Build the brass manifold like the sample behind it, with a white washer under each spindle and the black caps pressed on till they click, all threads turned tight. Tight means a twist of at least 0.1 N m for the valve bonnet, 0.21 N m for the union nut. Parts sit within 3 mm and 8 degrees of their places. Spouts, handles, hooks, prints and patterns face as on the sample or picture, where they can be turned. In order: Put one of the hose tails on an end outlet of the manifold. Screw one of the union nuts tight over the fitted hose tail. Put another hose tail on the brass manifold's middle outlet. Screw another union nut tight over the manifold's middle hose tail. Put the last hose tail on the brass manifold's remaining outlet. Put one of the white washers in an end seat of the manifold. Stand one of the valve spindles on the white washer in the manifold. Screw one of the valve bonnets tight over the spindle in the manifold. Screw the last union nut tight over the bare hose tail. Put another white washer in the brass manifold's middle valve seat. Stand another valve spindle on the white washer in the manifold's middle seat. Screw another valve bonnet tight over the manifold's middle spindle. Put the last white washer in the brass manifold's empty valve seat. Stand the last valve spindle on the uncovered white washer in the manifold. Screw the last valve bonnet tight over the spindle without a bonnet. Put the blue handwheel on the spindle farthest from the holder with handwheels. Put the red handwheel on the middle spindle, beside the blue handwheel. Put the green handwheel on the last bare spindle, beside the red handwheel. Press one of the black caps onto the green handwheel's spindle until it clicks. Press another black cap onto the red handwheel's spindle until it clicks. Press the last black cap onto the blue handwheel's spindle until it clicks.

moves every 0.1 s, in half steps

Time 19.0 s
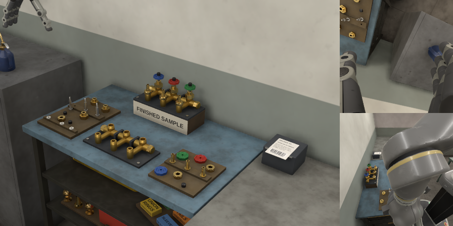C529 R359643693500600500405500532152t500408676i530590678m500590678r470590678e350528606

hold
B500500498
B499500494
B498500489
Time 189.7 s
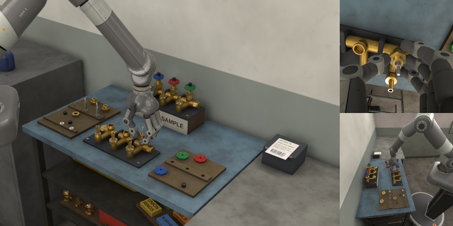C529 R480714596500600500589500455027t500477675i530516676m500527679r470515676e412573596

R500500500500604500500
R500500500500604500500
R502500501500604500500
R503500499500604500500
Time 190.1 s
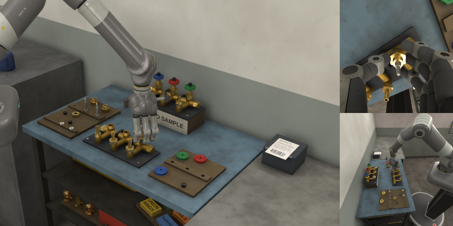C529 R481714597501600500529500404027t500477675i530516676m500527679r470515676e407579606

R501500498499604502500e480538548
R501500498500604500500
R501500498500604500500
R501500498502596501500
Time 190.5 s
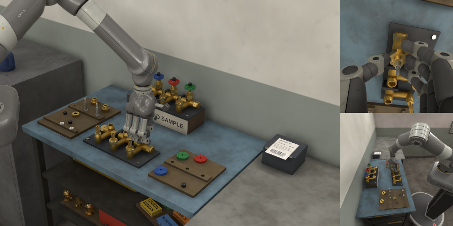C529 R481714596500600500450500413027t500477675i530516676m500527679r470515676e403587616

R501500498500558500500
R500498500500518500500
hold
hold
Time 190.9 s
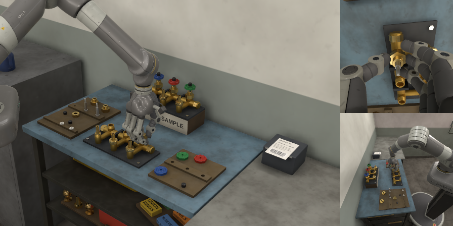C529 R481714596500600500429500429027t500477675i530516676m500527679r470515676e402590618

hold
hold
hold
R499498502t500511497i500499500m500484495
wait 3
Rt500509497m500487497r500499500
R499498502501496498500t500503499m500496499
R497498501501494498500t500499500i500501500m500501500r500501500
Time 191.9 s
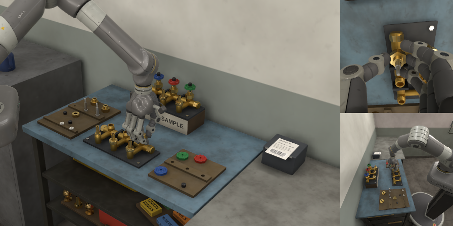C529 R481714596500600500431500428028t500477675i530516676m500528679r470514676e402590618

R498498499500492500500t500498500i500503500m500502500r500503500
R500496500500484500500t500496500i500504500m500503500r500505500
R500494500500472500500t500496500i500505500m500504499r500505500
R499488497500442500500t500492500i500511501m500506499r500512501
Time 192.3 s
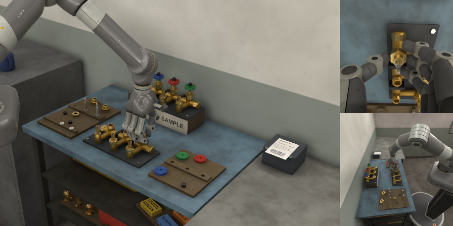C529 R481713597500600500441500419034t500473675i530519676m500531679r470518676e402588616

R499482497500414500500i500511502m500503499r500512502
R500486496500402500500i500509502m500499500r500510502e513462460
R499494497500400500500
R498500499500400500500i500503501m500498500
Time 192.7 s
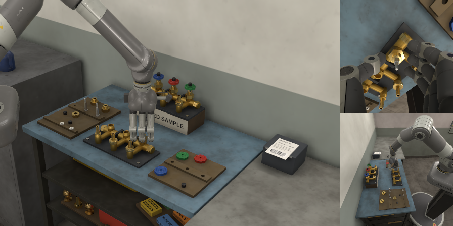C529 R481711596500600500509500400042t500467675i530530678m500533678r470530678e405579608

R499500497500400500500t500499500
R499500497500400500500i500501500r500501500
R498500499500400500500
R498498499500400500500
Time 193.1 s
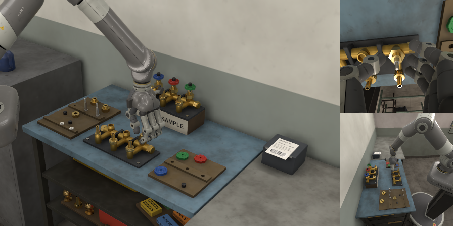C529 R481711596500600500577500436042t500466675i530531678m500532678r470531678e410573597

R500498500500400500500
R501500498500400500500
R501500498500400500500
R498500499499400502500e516490468
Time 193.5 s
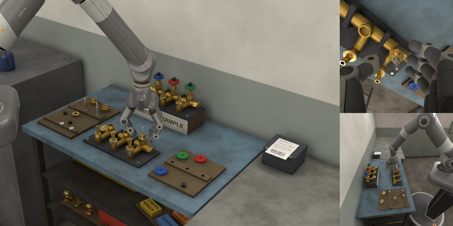C529 R481711596500600500600500509042t500466675i530532678m500532678r470532678e414569588

R500500500500400500500
R500500500500400500500
R501500498500402500500
R500500500500402500500
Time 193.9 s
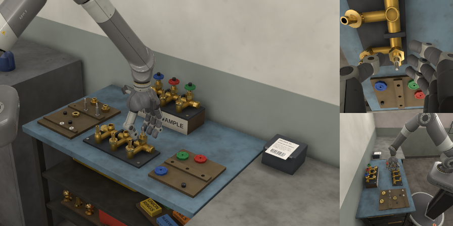C529 R480711596500600500572500570042t500466675i530532678m500532678r470532678e418567580

R500500500500400500500
R500498500500400500500
R500498500500400500500e513500471
R500500500500400500500
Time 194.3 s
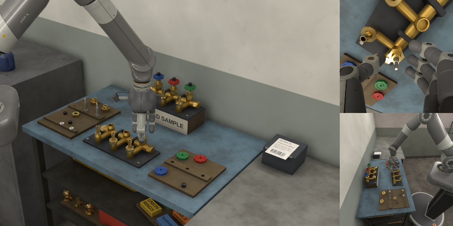C529 R481711596500600500492500600042t500466675i530532678m500532678r470532678e421566572

R500502500500400500500
R501502498500400500500
R500504500499400502500
R500512500499400502500
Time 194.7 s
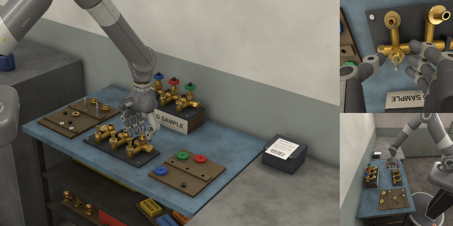C529 R481711596500600500424500565042t500466675i530532678m500532678r470532678e425567564

R500520500500408500500
R500514500501444498500
hold
R499500502500498500500
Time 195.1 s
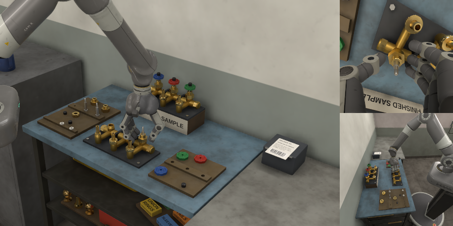C529 R481714596500600500403500525042t500466675i530532678m500532678r470532678e428569560

R500500500
hold
hold
hold
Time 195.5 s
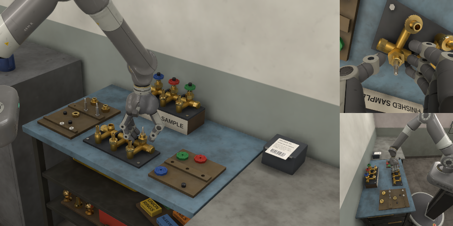C529 R481714596500600500403500525042t500466675i530532678m500532678r470532678e428569560

R500500500500502500500t500507500i500492500m500491500r500492500
R500500500500504500500t500511500i500488500m500487500r500488500
R500500500500506500500t500511500i500488500m500488500r500488500
R500500500500508500500t500501500i500500499m500499499r500500499e497498507
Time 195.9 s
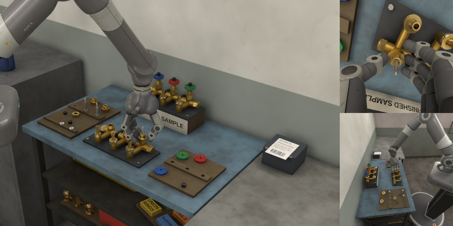C529 R481714596500600500404500529028t500473676i530521678m500525679r470521678e428569561

R501500498500510500500t500506498i500500499m500496498r500501499e497498509
R501500498500518500500t500513494i500498498m500492496r500498498
R499500497500552500500t500516493i500494498m500490496r500494498
R499500497500586500500t500517494i500492498m500487496r500492498
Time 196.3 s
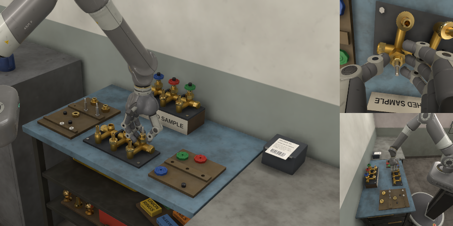C529 R481714595500600500417500556027t500476674i530518676m500526678r470519676e427569563

R497498497500600500500m500486496
R496498499500602500500m500485496
R496498499500602500500i500498500m500483496r500498500
R496498499500602500500i500498500m500482495r500498500e480498542
